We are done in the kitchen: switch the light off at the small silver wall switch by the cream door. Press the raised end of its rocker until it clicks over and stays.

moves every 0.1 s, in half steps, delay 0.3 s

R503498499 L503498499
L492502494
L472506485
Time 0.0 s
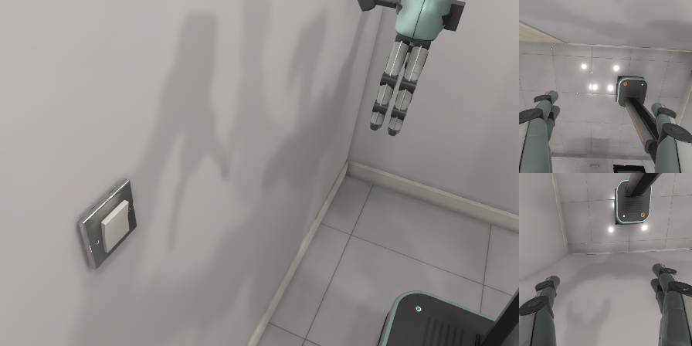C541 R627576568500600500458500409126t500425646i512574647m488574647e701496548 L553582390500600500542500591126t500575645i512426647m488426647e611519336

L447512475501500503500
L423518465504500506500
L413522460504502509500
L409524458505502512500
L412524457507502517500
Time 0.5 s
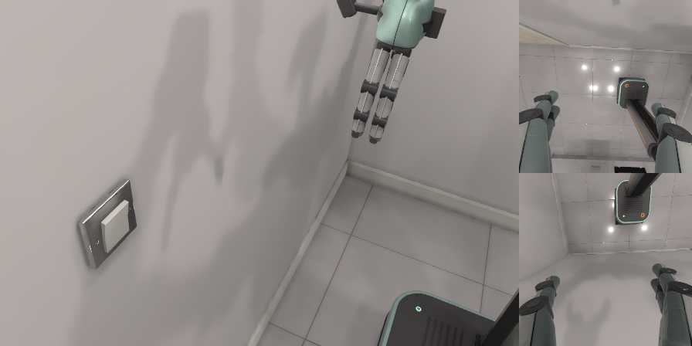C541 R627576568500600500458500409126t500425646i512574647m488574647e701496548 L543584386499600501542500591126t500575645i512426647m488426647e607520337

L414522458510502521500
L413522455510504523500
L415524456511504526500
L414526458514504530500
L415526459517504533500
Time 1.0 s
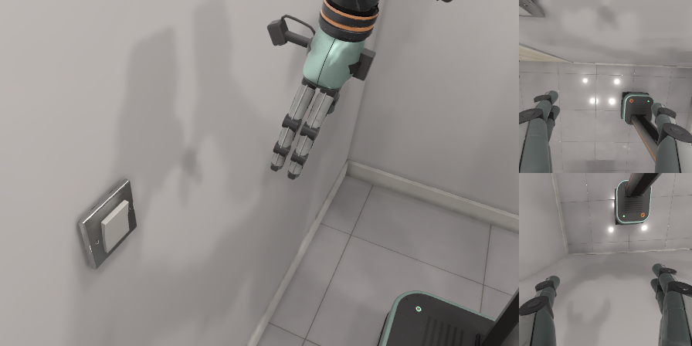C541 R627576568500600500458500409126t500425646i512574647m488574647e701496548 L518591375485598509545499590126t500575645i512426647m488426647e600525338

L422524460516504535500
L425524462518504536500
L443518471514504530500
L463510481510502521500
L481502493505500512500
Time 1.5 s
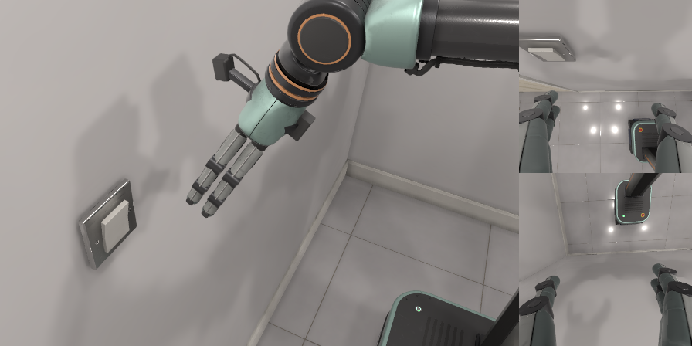C541 R627576568500600500458500409126t500425646i512574647m488574647e701496548 L496598364460588524548499587126t500575645i512426647m488426647e597537334

hold
hold
hold
hold
hold
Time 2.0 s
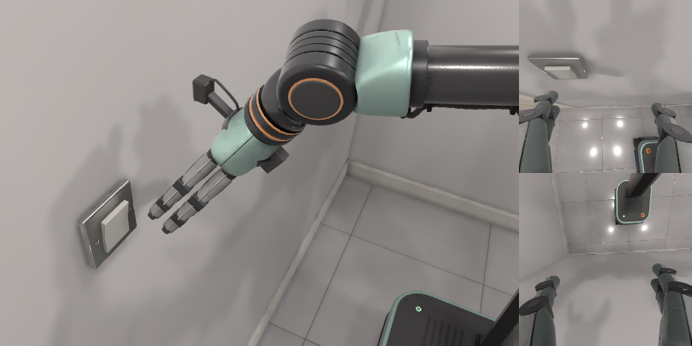C541 R627576568500600500458500409126t500425646i512574647m488574647e701496548 L490600362452583528549499587126t500575645i512426647m488426647e596540333

hold
L507496499
L509494500
hold
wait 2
L496512500498502504500
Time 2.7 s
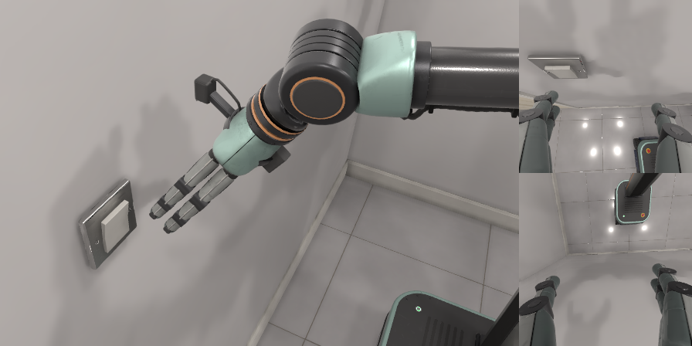C541 R627576568500600500458500409126t500425646i512574647m488574647e701496548 L490600362451583528549499587126t500575645i512426647m488426647e597541332

L487526500498502508500
L471540503497504514500
L462544508496508521500
L464536509495508522500
R504500502 L471520508496506521500
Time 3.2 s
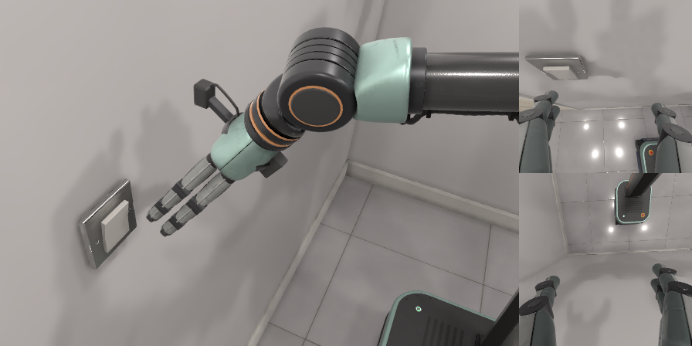C541 R627576568500600500458500409126t500425646i512574647m488574647e701496548 L488603362449581528550502586126t500575645i512426647m488426647e594540334

L480506508
L487500507
L495496504499500502500
hold
hold
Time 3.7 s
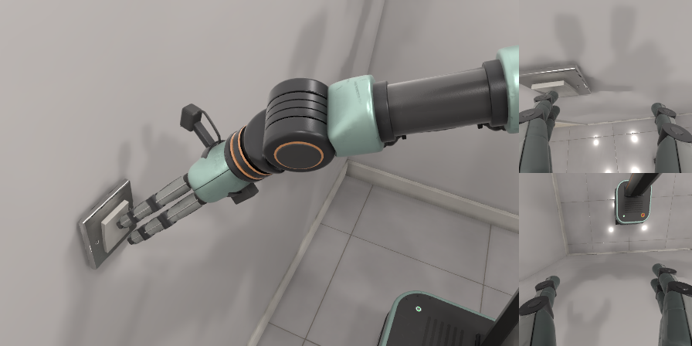C541 R627576568500600500458500409126t500425646i512574647m488574647e701496548 L479611364439574529554512584126t500575645i512426647m488426647e588538340

hold
L509496500501500498500
L518492500502500496500
L536478500504500488500
L552462504504498479500
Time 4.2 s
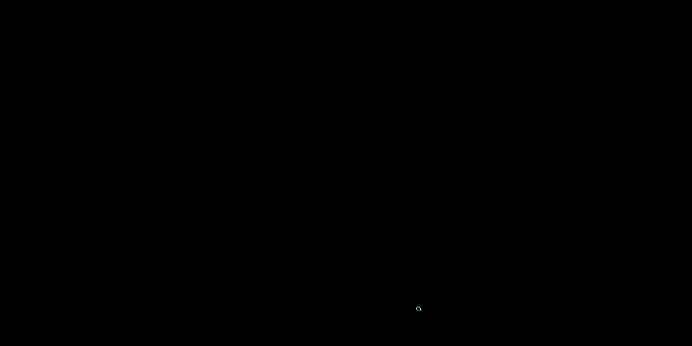C541 R627576568500600500458500409126t500425646i512574647m488574647e701496548 L478610364439574528553512584126t500575645i512426647m488426647e588538340

L565450509501494471500
L571448514497492467500
L571452519492492467500
L570458520488492467500
L559470517489494474500
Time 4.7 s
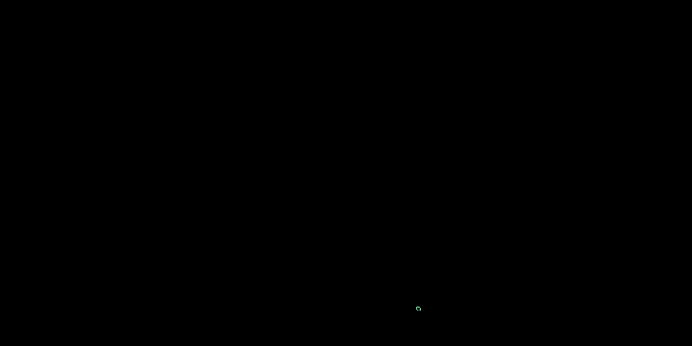C541 R627576568500600500458500409126t500425646i512574647m488574647e701496548 L489603365450582528552502586126t500575645i512426647m488426647e596539334

L542482510490496484500
L522492505496498491500
L511496501497500496500
L505498498
hold
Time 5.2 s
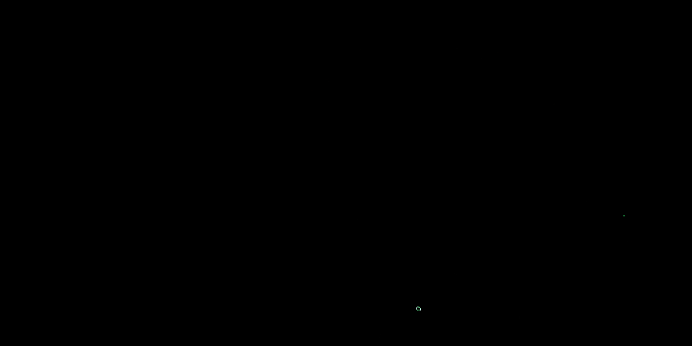C541 R627577569500600500458500409126t500425646i512574647m488574647e701496548 L503596369468593518546499589126t500575645i512426647m488426647e598533335

hold
hold
hold
hold
hold
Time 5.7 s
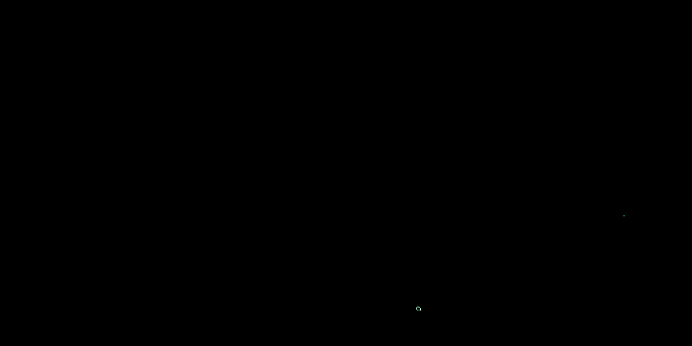C541 R627576568500600500458500409126t500425646i512574647m488574647e701496548 L503596368469593518547499588126t500575645i512426647m488426647e598532335

hold
hold
hold
hold
hold
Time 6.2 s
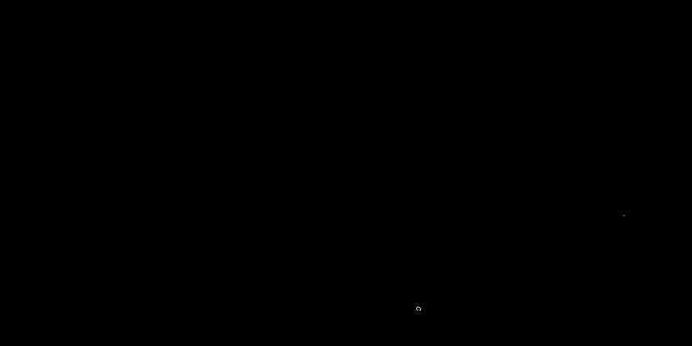C541 R627576568500600500458500409126t500425646i512574647m488574647e701496548 L503596368469593518547499588126t500575645i512426647m488426647e598532335

done
